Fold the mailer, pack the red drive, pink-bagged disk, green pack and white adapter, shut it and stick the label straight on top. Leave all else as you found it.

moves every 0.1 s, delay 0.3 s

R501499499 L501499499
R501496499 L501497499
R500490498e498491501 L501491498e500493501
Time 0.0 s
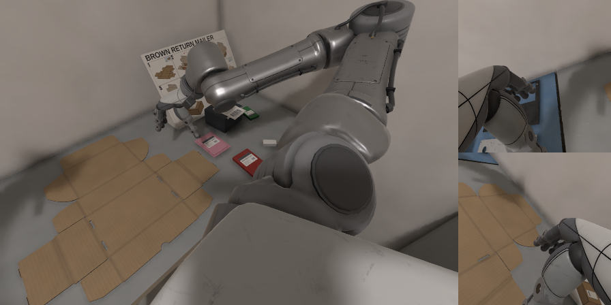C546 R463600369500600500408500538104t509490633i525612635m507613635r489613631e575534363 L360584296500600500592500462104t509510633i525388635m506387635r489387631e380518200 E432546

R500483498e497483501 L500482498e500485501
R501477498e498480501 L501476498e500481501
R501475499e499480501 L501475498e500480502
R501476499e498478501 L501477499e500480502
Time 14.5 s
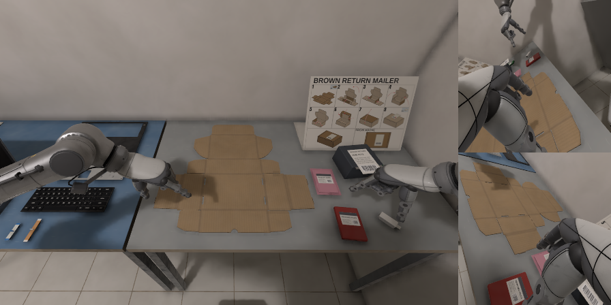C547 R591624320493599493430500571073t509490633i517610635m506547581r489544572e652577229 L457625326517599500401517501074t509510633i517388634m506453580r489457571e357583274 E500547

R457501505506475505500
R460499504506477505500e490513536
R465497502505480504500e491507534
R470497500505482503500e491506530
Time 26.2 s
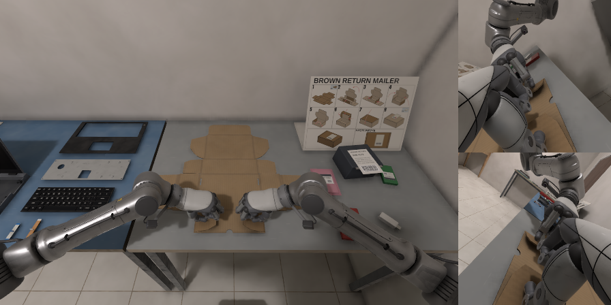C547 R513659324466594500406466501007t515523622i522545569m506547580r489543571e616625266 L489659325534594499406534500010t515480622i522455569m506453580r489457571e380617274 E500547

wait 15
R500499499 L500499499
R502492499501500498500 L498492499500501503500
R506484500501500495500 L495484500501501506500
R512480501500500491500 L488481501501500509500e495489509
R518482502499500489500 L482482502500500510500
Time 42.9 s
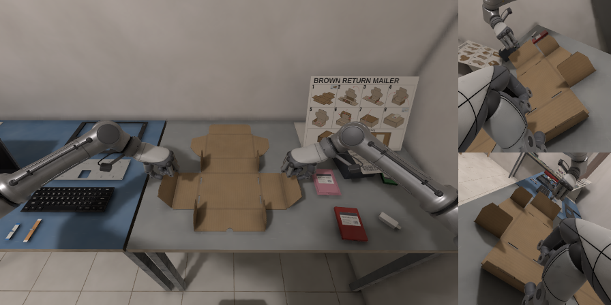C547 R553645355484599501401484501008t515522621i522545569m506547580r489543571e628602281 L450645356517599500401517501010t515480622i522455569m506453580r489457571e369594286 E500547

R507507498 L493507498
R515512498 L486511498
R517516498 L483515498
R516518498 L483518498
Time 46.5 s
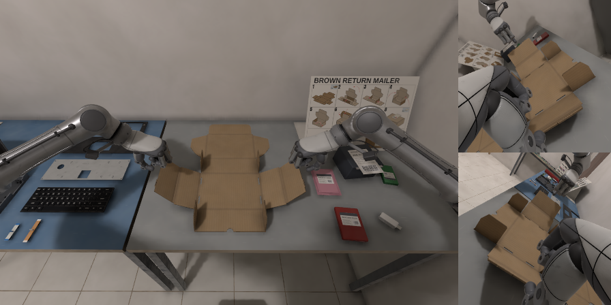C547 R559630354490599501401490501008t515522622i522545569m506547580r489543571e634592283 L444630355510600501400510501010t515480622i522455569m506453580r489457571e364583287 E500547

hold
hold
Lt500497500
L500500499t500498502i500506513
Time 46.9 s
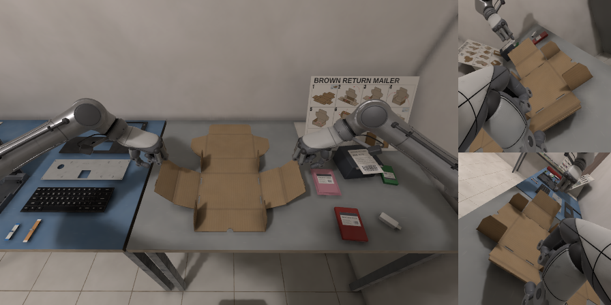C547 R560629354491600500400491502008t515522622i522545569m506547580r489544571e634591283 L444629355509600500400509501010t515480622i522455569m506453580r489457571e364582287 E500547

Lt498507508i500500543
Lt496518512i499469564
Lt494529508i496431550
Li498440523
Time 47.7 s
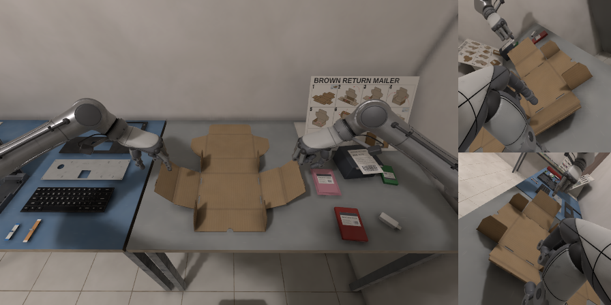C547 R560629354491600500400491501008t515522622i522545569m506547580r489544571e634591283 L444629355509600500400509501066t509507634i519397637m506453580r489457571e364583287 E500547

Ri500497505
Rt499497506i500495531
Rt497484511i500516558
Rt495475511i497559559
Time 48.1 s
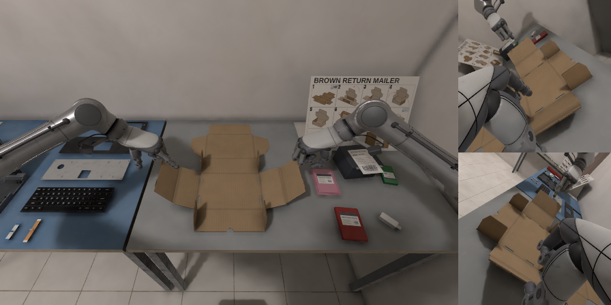C547 R560629354491600500400491501007t515523623i522545569m506547580r489544571e634591283 L444629355509600500400509501073t509510633i516388634m506453580r489457571e364583287 E500547

Rt495473505i497567534
Ri495551506
Rt499491498i497521496
hold
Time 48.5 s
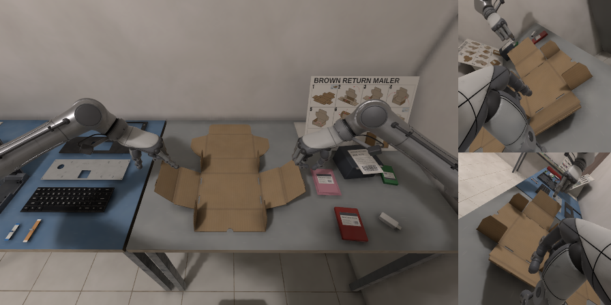C547 R560629354491600500400491501043t511503635i521577636m506547580r489544571e634591283 L444629355509600500400509501073t509510633i516388634m506453580r489457571e364583287 E500547

Rt500501500i499500500 Lt500498500
R489499498500500498500t501505500i499498500 L505499495500500499500t501495501i500504501
R472498496500500496500t501508501i499495500 L513499489t501492500i500507501
R461497494501500494500t502509500i500491500 L517499486500500498500t502490501i500509501
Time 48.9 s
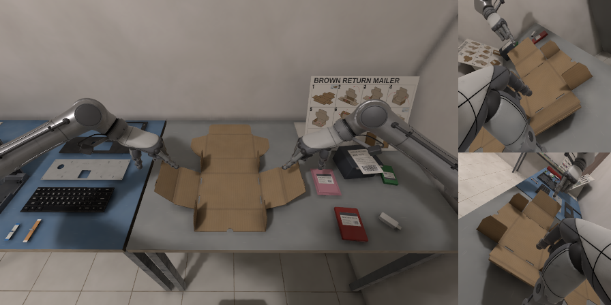C547 R560629354491600500400491501071t509490633i517608636m506547580r489544571e634591283 L444629355509600500400509501073t509510633i516388634m506453580r489457571e364583287 E500547

R459497494501500494500t502510500i500491500 L518499485500500497500t502490500i500510500
R459499495500500496500t502510500i500490500 L518499485t502490500i500510500
R460503496500499497500t502510500i500490500 L518499485500500498500t502490500i500510500
R462507498t502511500i500489500 L518499485500500497500t502490500i500510500
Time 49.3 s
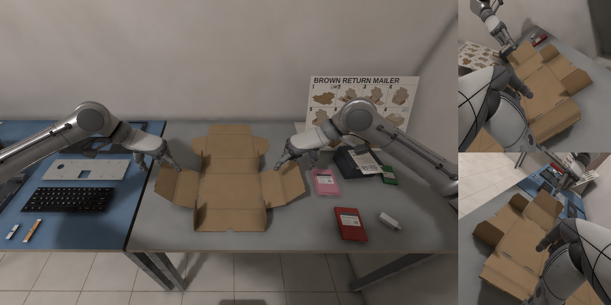C547 R547629353498600500400498501058t510500634i516601636m506547580r489544571e628593290 L449629351511599500401511501059t510500634i516397636m506453580r489457571e364584286 E500547

R462509499t502511500i500490500 L518499485500500497500t502489500i500511500
R462510499t502510500i500490500 L518499485500500498500t502490500i500511500
R462511498t501509500i500490499 L519500484500500498500t502491500i500511500
R465515498t501507500i500489499 L518502485500500498500t501492500i500511500
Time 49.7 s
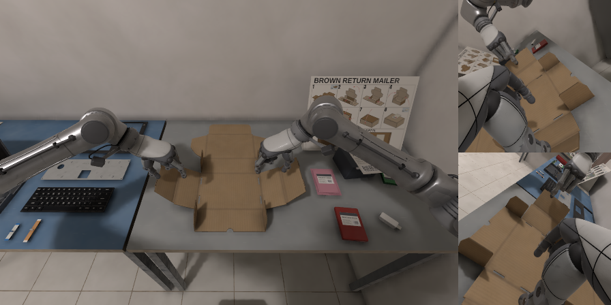C547 R530631352502600500400502501038t512513634i516588636m506547580r489544571e617598299 L458629344514599500401514501039t512487634i516410636m506453580r489457571e365587285 E500547

R471523499t501507500i500495500 L517504486500500498500t501493500i500506500
R475528499t501508500i500496500 L517507487t501493500i499506499
R479530499t501502500i500496500 L517511488t500499500i500506499
R486529499t501503500 L516512488t501489497i502517496m500500497r500499498
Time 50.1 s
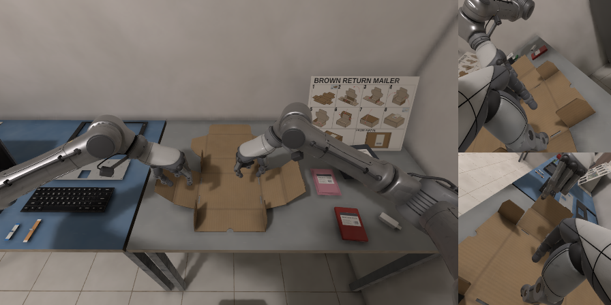C547 R514638352502600500400502501021t514524634i516575635m507547580r489544571e605604303 L465630338517599500401517501021t514476634i517424636m506453580r489457571e367591284 E500547

R495527498t500502499 L515513488t500499500i500502500m501500500r500499500
R500524498t501513497i501488497m500500498r500500498 L512515490t500499500i500499500m500500501
R501522499t500501500i499499500m500500501r500499500 L507519495t500491498i500506498m500500499r500500499
R501518500t500504500i501495499m500500499r500500499 L502515498t500501501i499497501m499500501r500501500
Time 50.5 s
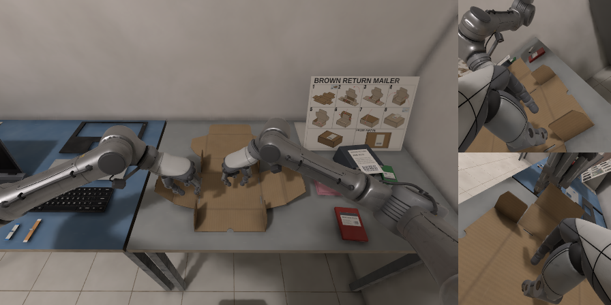C547 R506651352502600500400502501015t515529634i517572635m507547580r489544571e599610302 L472635333518598500402518501008t516468633i518436634m507453579r489456570e370596284 E500547

R501513499t500511497i502489497m500500497r500501497 L500506499t500498500i500500501m499500500
R500507498t499497501i499503501m500500501r500500501 Lt499506502i499493502m500500501r500500501
Ri499507502m500500502r500500502
R503503499i498513503
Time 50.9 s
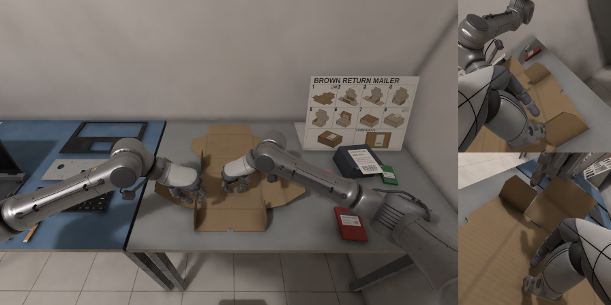C547 R506660352502600500400502501006t516534633i517566634m507547579r489543570e598613300 L475642331518598500402518501006t516466633i517434634m507453579r489457570e371600282 E500547

Rt498490502i498514503 L501500500t500501500
Rt498490502i497514503
Rt498489502i497514503
Rt498490502i497515503
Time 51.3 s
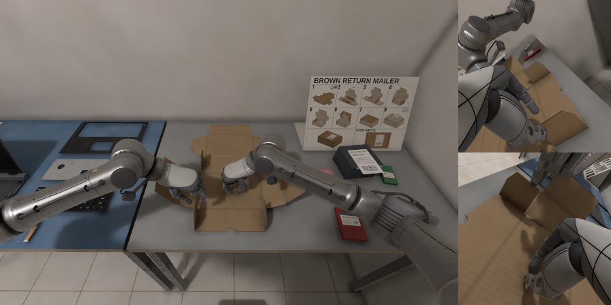C547 R506661352501600500400501501003t516537633i518564634m507547580r489544571e598613300 L475642332518598500402518501012t515470634i517430635m507453580r489456571e371600283 E500547

Ri497515503 L500499501
Rt499493501i498516502
hold
Ri497516502
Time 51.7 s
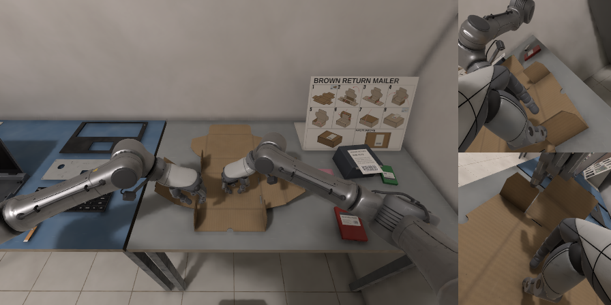C547 R506660352501600500400501501010t515531634i517567635m507547581r489544571e598613301 L475642332518598500402518501012t515470634i517430635m507453580r489456571e371600283 E500547

Ri497515502
Rt500504500i499502501m500500499r500500499
R500508499t501510498i501495499m500500497r500500497
R500509499t502515496i502490497m500500496
R501511499t502515497r500500497
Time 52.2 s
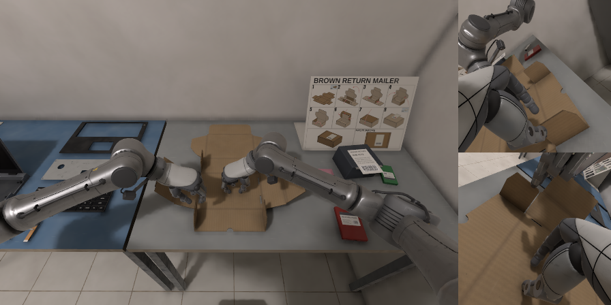C547 R506660353501600500400501500015t515528634i516570635m507547580r489544571e598613301 L475642332518598500402518501012t515470634i517430635m507453580r489456571e371600283 E500547

Rt501510498i501493499m500500497r500500497
Rt499503500i500495500m500500497r500500497
Rt499502499i500495499m500500497r500500497
Rt499499500i500497500m500500497r500501497
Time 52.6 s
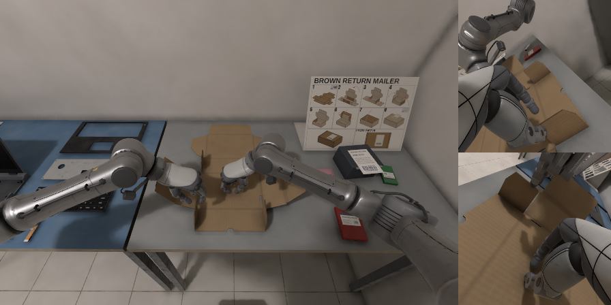C547 R505661353500600501400500501000t517540632i517565633m507547576r489544567e598613301 L475642332518598500402518501012t515470634i517430635m507453580r489456571e372600283 E500547

Rt498496501i500499501m500500497r500501497
Rt498489503i499507503m500500503r500499506 L502501499t501498500i500501500
R506511498i499509503 L502506499t501495500i500504500
Rt498490502i499510502 L501511500t501495500i500504500
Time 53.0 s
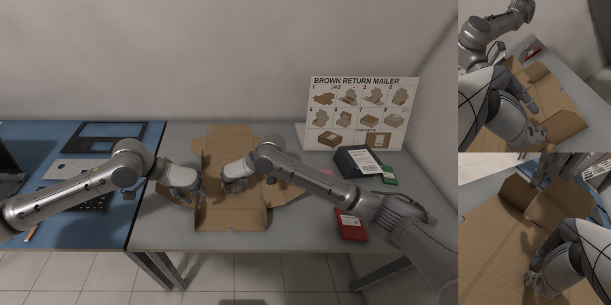C547 R505661353500600501400500501000t517540632i517564633m507548573r489545563e598614300 L475642333518598500402518501012t515470634i517430635m507453580r489456571e372600283 E500547

Rt498489502i498510502m500500502r500501503 L501513501t501495500i500505500
Rt498489502i499510502m500500502 L501512500t501496500i501505500
Rt498487502i499511503m500500502r500500501 L501507499t501496500i501505500
Rt497486502i498512503m499500502 Lt501496500i501505500
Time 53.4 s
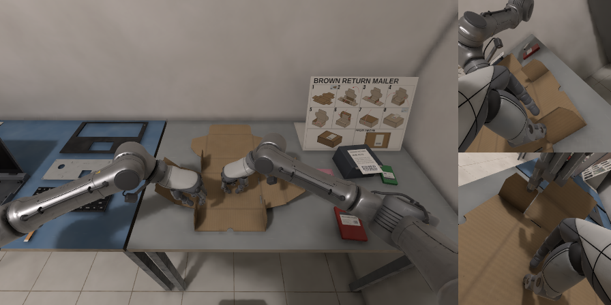C547 R505660353500600501400500501004t516537633i517567634m507547577r489543571e598614301 L475646333518598500402518501005t516464634i517434635m507453580r489456571e372602283 E500547

Rm499500502 Lt500496500i500505500
Rt498488502i498513503m500500502 Lt501496500i500505500
Rt498489502i498514503 Lt500496500i500505500
Lt500497499i501504499
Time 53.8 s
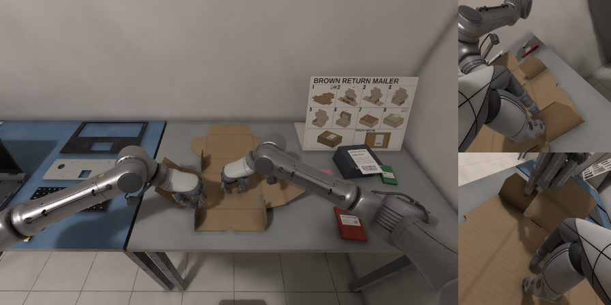C547 R505660353500600501400500501009t516532633i517567634m506547579r489543572e598613301 L475648333518598500402518501000t517460634i518440636m507453580r489456571e373603282 E500547

Ri498515503 Lt501490496i502510495m500500498r500500498
Rt498490502i497516503 Lt502483493i503516492m500500496r500500497
Ri497517503 Lt502482493i503517493r500500497
L500499503498500500500t501483493m500500497r500500497
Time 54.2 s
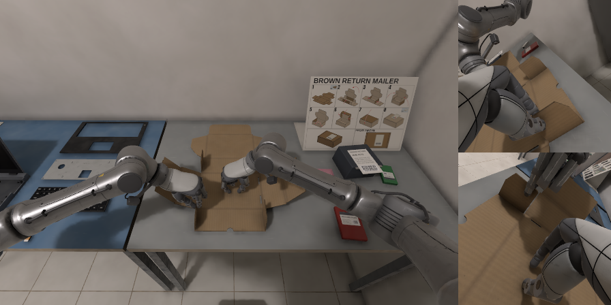C547 R505660353500600501400500501011t515530634i517567635m507547580r489543572e598613301 L475648333518598500402518501000t517459634i518443636m507453579r489456571e373603282 E500547

R503512499i497518502 L501498511492500501500t501483494i503517493m500500497r500500497
Ri497519502 L501497519485500501500t501484494m500500497r500500497
L501500523482500502500t501484494m500500497r500499497
Rt499492502i498520502 L501503524483500502500t501483494m500500497r500499497
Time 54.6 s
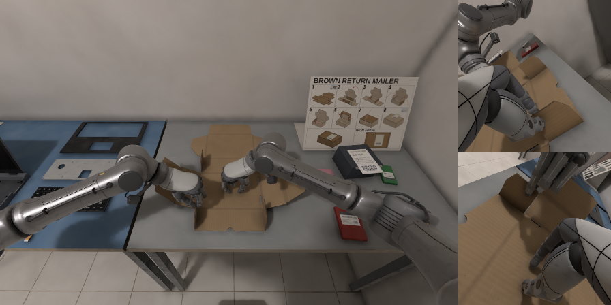C547 R505660353501600501400501500012t515529635i516567635m507547580r489543572e598613301 L475648334517598495401517500000t517457634i518443635m507453575r489456567e374602286 E500547

L500506523488501501500t501484494m500500497r500499497
L500510520493501501500t501484494m500500497r500499497
Ri497519502 L500513518498500502500t501484494m500499497
R501511499t498492500i497518501 L500515517500500503500t501484494r500499498
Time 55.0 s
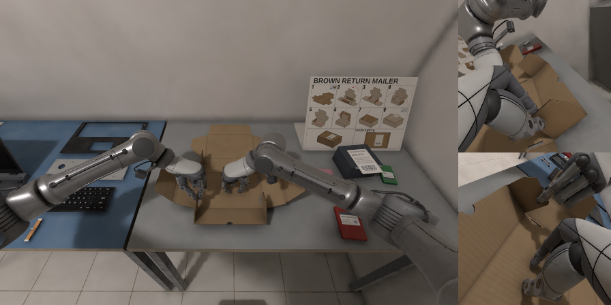C547 R505660353501600501400501501012t515530635i516570635m507547580r489543572e597613302 L475648343515595471401515497000t517457634i518443635m507453571r489455563e382600298 E500547

L500517514t501485494r500499499
L500518512501500502500t501485494m500499499
L500519510501500502500t501485494
L499519507t501485494
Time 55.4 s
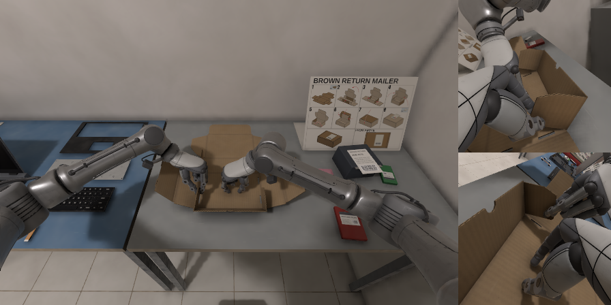C547 R505660353501600500400501501013t515530634i516571635m507547580r489543572e597613301 L475653349513594469401512497000t517456633i518443635m507452568r489454560e388601302 E500547

Ri497518502 L500512504t501485494
Rt499493501 L500505501500500501500t501485494
Lt501484494
Rt499494501 L499502500t501484494
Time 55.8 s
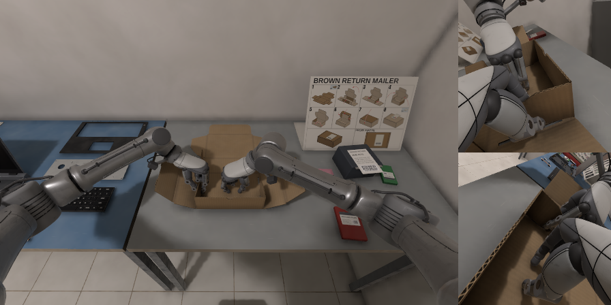C547 R505660353501600500400501500013t515530634i516571635m507547580r489543572e598613301 L475659353511594469401511497000t517457633i518443635m507451568r489454560e391603303 E500547

R502511499 Lt501489496i502512495
L499501500t500497499i500504499
Ri497518503 L499499500t500501500i500499500
L500497501
L500494503t500501500i500499500
R501512499t500499501 L499490505
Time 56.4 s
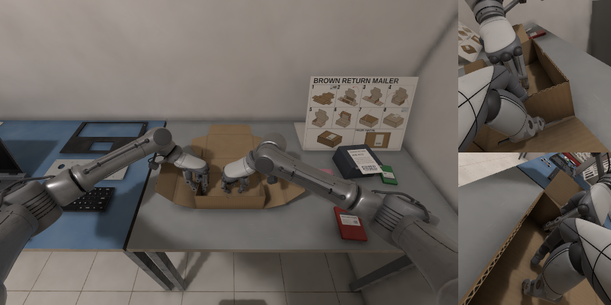C547 R505660353500600501400500500013t515530634i516571635m507547580r489543572e598613301 L475659353511594469401510497000t517457633i518442636m507451568r489454560e391602304 E500547

Rt500501500 L499486510502500500500t499506500i499493500m500502504r500502505
Rt500502500i497517501 L499487519506500498500t499509501i499490500m500501504
R500511499t500503500 L499490526510500497500t498510501i498489500m500500506r500501506
Rt501504500 L499491529512499497500m500500504r500501506
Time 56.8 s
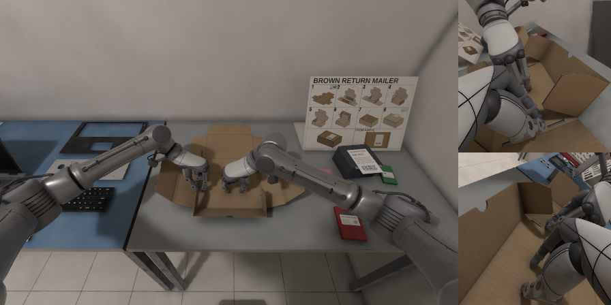C547 R505660353500600501400500500018t514525635i516571636m507547580r489543572e598613301 L475656354510595469401510497000t517459634i518442636m507451568r489454560e391600305 E500547

Rt501505500 L499490530512499497500i499496500m500503505r500501506
Rt501506499i497516501 L499491531510499497500m500502505
Rt501506499 L499493531508500497500e511493512
Rt501507499 L500495531
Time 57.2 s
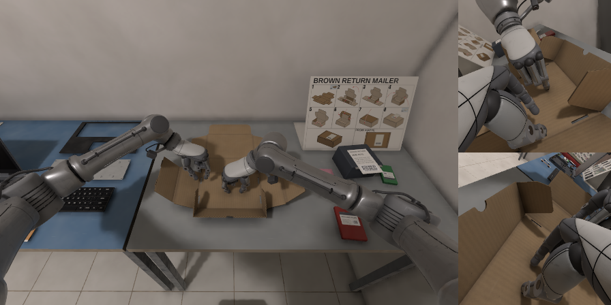C547 R506660353500600500400500500018t514526635i516572636m507547580r489543572e598613301 L475651366514598484401514499011t515469634i516430635m507452574r489456568e393599307 E500547

Rt501506499i497515501 L500496529m500499502
Rt501507499 L500498517
Rt501507498
Rt501507498i497514501 L499500500
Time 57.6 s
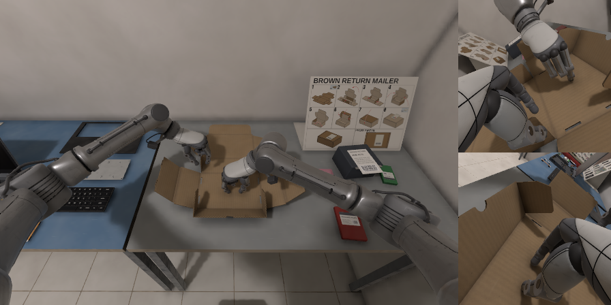C547 R506660353500600501400500500016t515528635i516572636m507547580r489543572e598613301 L475648380518598492402518500012t515470635i516429635m507454579r489457571e400596313 E500547

R499511499500501499500t501506498i497513501
Rt500499500
Rt499496501i497515502
hold
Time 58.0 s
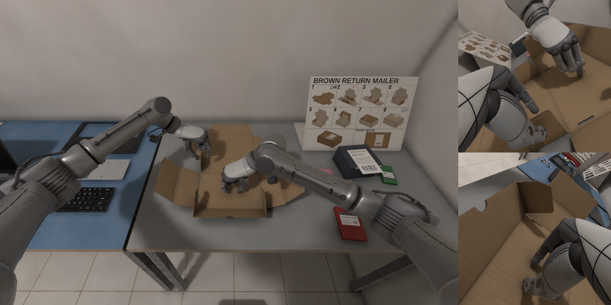C547 R505660353500600501400500500009t516534633i516571635m507547580r489543572e598613300 L475648383518598493402518500012t515470635i516429635m507453580r489457571e400595314 E500547

Rt499496501
R501511499
Rt499495501 L500501500
Rt499494501
hold
R502511499t499493502
Lt500498500
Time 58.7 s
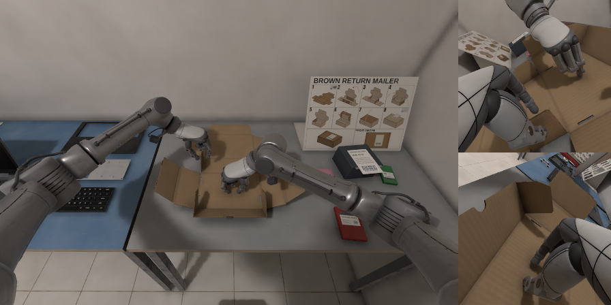C547 R505660353500600501400500501009t516534633i516570635m507547580r489543572e598614300 L475648383518598493402518500012t515470635i516429635m507453580r489457571e401596314 E500547

Rt499493502 L500500503t501495500i501504500
Rt499492502i498516503 L500500507t501494500i501505500
Rt498491502 L500500507t501494500i501505500
Lt501495500i500505500
Lt501495500i500505500
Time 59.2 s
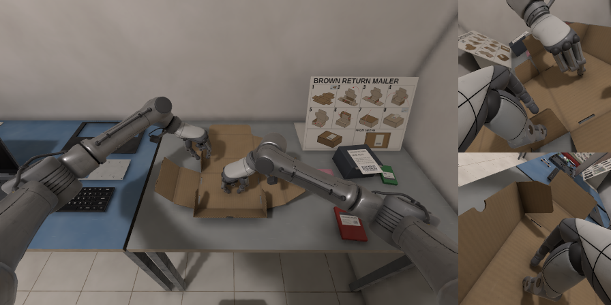C547 R505660353500600501400500501009t516533634i516570635m507547580r489543572e598613301 L475648385518598493402518500007t516466635i517432636m507453580r489457571e402595315 E500547

Rt499493501 Lt501495500i500505500
Rt499493500 Lt501495500i501505500
R502511499i497517501 Lt501495500i501505500
Lt501496500i501506500
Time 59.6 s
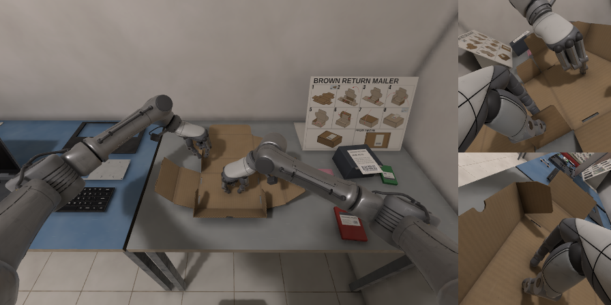C547 R505660353500600501400500501012t515531635i516570636m507547580r489543572e598613300 L475648385518598493402518500000t517460635i517438636m507453580r489457571e403595315 E500547

R501511499 Lt500496498i500505498
Rt500498500 L500500500t501489495i502511495m500500497r500500498
Rt500499500 Lt502481492i503517492r500500497
Lt502480492m500500496r500500497
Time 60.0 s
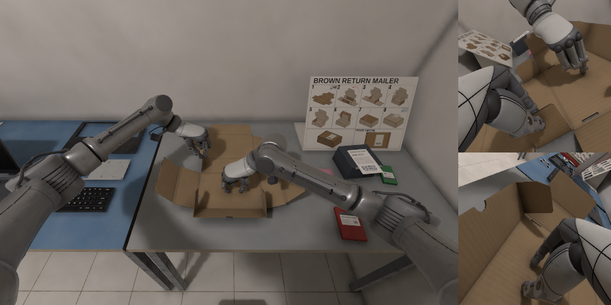C547 R505660353500600501400500501016t515527634i516571635m507547580r489543572e598613300 L475648385518598493402518500000t517458635i518441636m507453580r489457571e402595315 E500547

Rt500501501 Lt502482493i503517493m500500497r500500497
Rt500502501 L500496495503500500500t502482493m500500497r500500497
Ri497515502 L500492488506500501500t502482493m500500497r500500497
Rt501502500 L500491482508500501500t502482493m500500497r500499497
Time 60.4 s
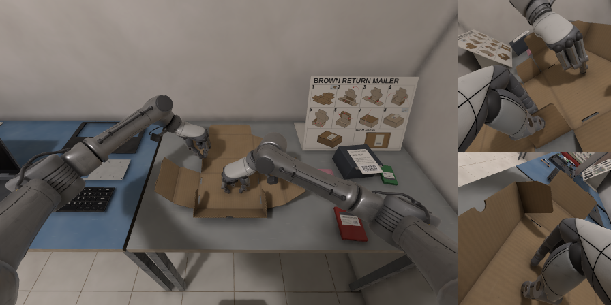C547 R505660353500600501400500501017t515526634i516571635m507547580r489543572e598613300 L475649385518598493402518500000t517456634i518442635m507453576r489457568e402595315 E500547

Rt501503500 L500492479509500501500t502482493m500500497r500499497
L501494477508500501500t502482493m500500497r500499497
Rt501504499i497514501 L502496477506500500500t502481493m500500497r500499497
Rt501504499i497513501 L501500478503500500500t502481493m500499497
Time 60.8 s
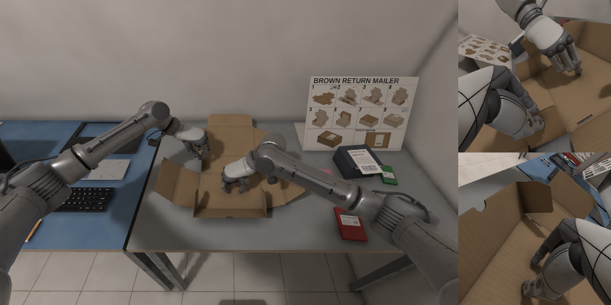C547 R506660352501600501400501501016t515527635i516572636m507547580r489543572e598613300 L475646379515599505401515502000t517456634i518442635m507453572r489456564e393597309 E500547

Rt501505499 L501504479t502481493r500499499
L501507480499500501500t502482493m500499498r500499499
Rt501506499i497512502 L501509481t502482493
Ri497511502 L500512481499500501500t502482493
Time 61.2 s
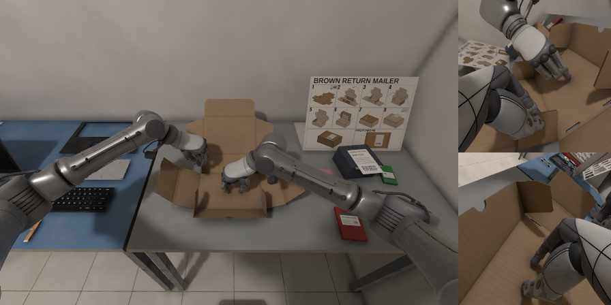C547 R506660353501600501400501500016t515528635i516572635m507547580r489543572e598613300 L475646371514598511401514502000t517456634i518442635m507452569r489455561e387599302 E500547

Rt501507499 L500514482499500502500t502482493
Rt500502500 L500517484t502482493
Rt500498500 L501518486499501501500t502482493
L501514490t502483493
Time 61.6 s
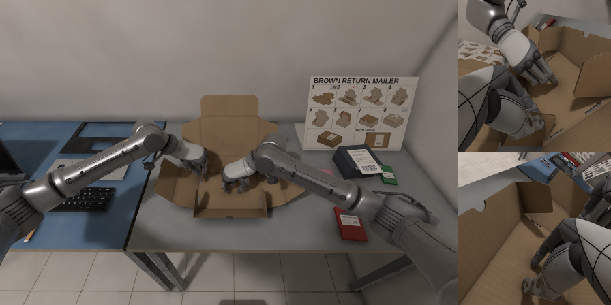C547 R505660353500600501400500500010t516533634i516571636m507547580r489543572e598613300 L475650363512599511401512502000t518456634i518442635m507452567r489454560e384602298 E500547

Rt500497500 Lt502482493
Lt502482493
Ri497513501 L500502498t502483493
Lt502483493
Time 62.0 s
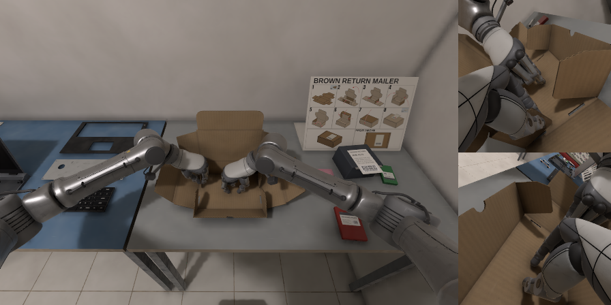C547 R505660353499600501400499500011t515532634i516570636m507547580r489543572e598614300 L475655360511599511401511502000t518456634i518442635m507452567r489454560e384604296 E500547

L501503498t502483493
L501504498t502483493
Rt500499501 Lt502483493
Lt502483493
Ri497512502 Lt502483493
Rt499498501 Lt502483493
R500500500500500500500 Lt502483493
R501491500500501499500
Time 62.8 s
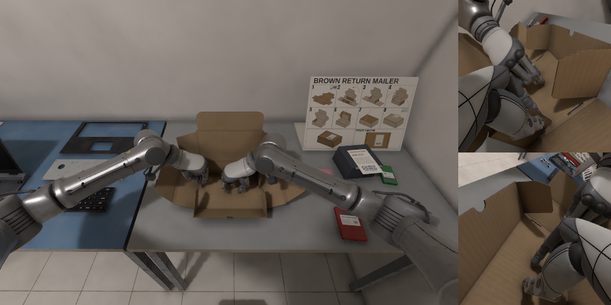C547 R505660353500600501400500500011t515532634i516571635m507547580r489543572e598613301 L475655360511599511401511502000t518456634i518442635m507452567r489454560e384604296 E500547

R501477499500501498500t500499500i498507501
R509466497499500501500t500500499i501492499
R520463496498500504500i502489498
R530465496497500506500i502490498
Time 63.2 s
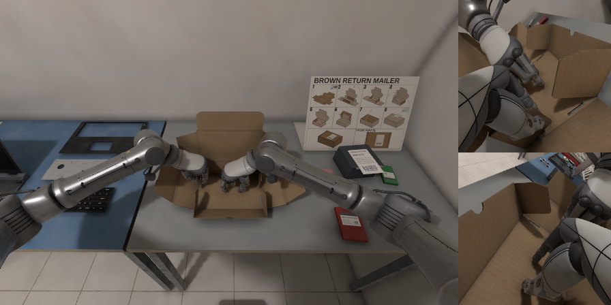C547 R506655352501600500400501501019t515530635i514583637m507547580r489543572e599611301 L475655359512599511401511502000t518455634i518442635m507452567r489454560e384604294 E500547

R535467495496500507500
R538474490495501508500i500498500
R541483484495501508500
R533501480496500506500
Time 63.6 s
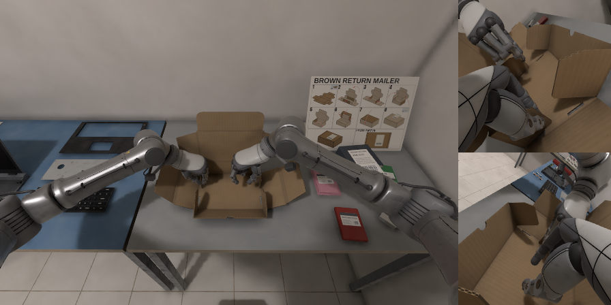C547 R517640350493600497400493501013t515530634i517572635m507547580r489543572e611605298 L475655359512599511401511502000t518455634i518442635m507452567r489454560e384604294 E500547

R519521480
R508524486499500501500
R502512494
hold
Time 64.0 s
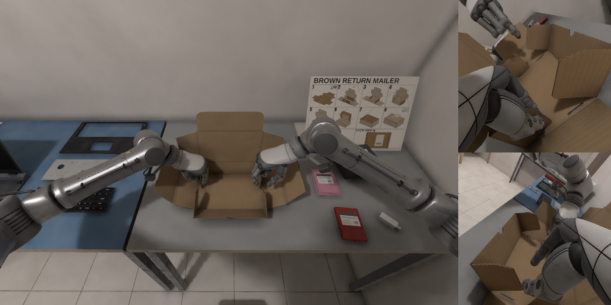C547 R529640343484599493401485503013t515530634i516571636m507547580r489543572e622604287 L475655359511599511401511502000t518455634i518442635m507452567r489454560e383604295 E500547

hold
R500499499
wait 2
R500500500
hold
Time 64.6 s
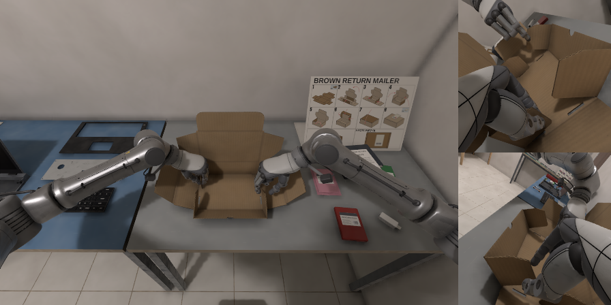C547 R530644341484598492401484503013t515530634i516571636m507547580r489543572e623606285 L475655359512599511401511502000t518455634i518442635m507452567r489454560e384604295 E500547

hold
R499500498t500499500i500499500
R498502496500499501500t500503500i500495500
R498504493500499502500t500504500i500494500
R498503495i501494500
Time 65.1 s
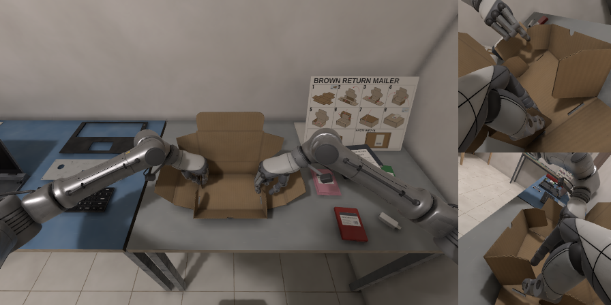C547 R530644341484598492401484503013t515530634i516571636m507547580r489543572e623606285 L475655359512599511401511502000t518455634i518442635m507452567r489454560e384604295 E500547

Rt501504500i501494500
Ri501494500
Rt500503500i500494500
Rt500503501i500494500
